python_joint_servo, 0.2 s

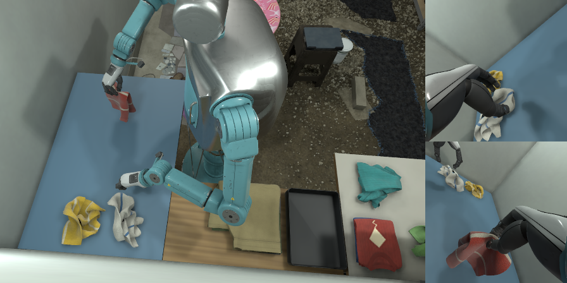R joints 34 63 -60 116 40 -34 23, 424 -214 204, 14 10 -99, 79 59 17, 4, tips 14 30 125, 21 47 125, 7 50 126. L joints 4 37 -35 115 1 -55 43, 416 197 143, 17 -2 -99, -98 14 -17, 48, tips 15 -15 125, 21 -78 126, 4 -78 126. Torso joints 438. Base. Camera 190 540 1213, -11 -39 -92, -97 24 2
right.servo_j([0.585, 1.097, -1.055, 2.025, 0.698, -0.590, 0.409])
right.gripper.move(0.004)
right.move_thumb(0.014, 0.030, 0.125)
right.move_index(0.021, 0.047, 0.125)
right.move_middle(0.007, 0.050, 0.126)
left.servo_j([0.071, 0.642, -0.608, 2.011, 0.012, -0.965, 0.746])
left.gripper.move(0.048)
left.move_thumb(0.015, -0.015, 0.125)
left.move_index(0.021, -0.078, 0.126)
left.move_middle(0.004, -0.078, 0.126)
torso.move(0.438)
base.move(0.000, 0.000, 0.000)

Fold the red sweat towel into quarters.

right.servo_j([0.594, 1.042, -1.042, 1.991, 0.671, -0.620, 0.435])
right.gripper.move(0.000)
right.move_thumb(0.019, 0.065, 0.111)
right.move_index(0.018, 0.028, 0.115)
right.move_middle(0.005, 0.037, 0.119)
